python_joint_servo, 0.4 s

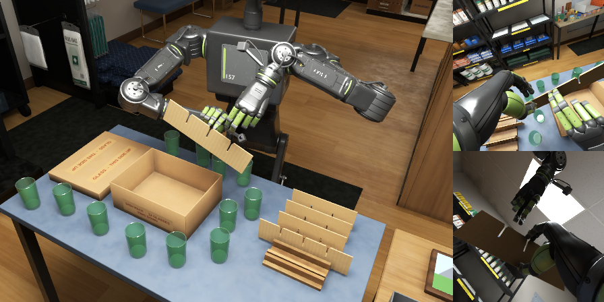R joints 76 18 -119 123 -61 -110 73, 456 2 324, 100 -5 -1, 3 37 93, 61, tips 15 9 124, 24 83 125, 7 86 126, -10 42 58, -22 41 53. L joints 92 45 -63 122 72 -84 80, 466 78 382, 1 -37 -93, -100 5 -3, 20, tips 15 -29 124, 24 -64 125, 7 -64 125, -10 -40 66, -22 -39 59. Torso joints 465. Base. Camera 1361 344 981, -77 -24 -60, -33 95 3
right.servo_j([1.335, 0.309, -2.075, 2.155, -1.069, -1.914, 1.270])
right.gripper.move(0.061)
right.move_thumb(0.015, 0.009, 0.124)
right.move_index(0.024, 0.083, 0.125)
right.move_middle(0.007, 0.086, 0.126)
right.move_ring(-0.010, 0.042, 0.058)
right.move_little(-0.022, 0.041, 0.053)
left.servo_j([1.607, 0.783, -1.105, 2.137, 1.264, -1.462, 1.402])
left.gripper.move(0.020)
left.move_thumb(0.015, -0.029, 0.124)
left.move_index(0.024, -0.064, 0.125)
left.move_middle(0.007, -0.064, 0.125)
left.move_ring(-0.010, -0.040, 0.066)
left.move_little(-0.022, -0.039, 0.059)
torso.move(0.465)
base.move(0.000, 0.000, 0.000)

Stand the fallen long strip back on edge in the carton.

right.servo_j([1.334, 0.308, -2.074, 2.156, -1.069, -1.914, 1.269])
right.gripper.move(0.047)
right.move_thumb(0.015, 0.013, 0.124)
right.move_middle(0.007, 0.082, 0.125)
right.move_ring(-0.011, 0.042, 0.058)
right.move_little(-0.021, 0.041, 0.053)
left.servo_j([1.598, 0.781, -1.109, 2.133, 1.253, -1.449, 1.386])
left.move_thumb(0.015, -0.030, 0.124)
left.move_middle(0.007, -0.065, 0.125)
left.move_little(-0.021, -0.039, 0.059)
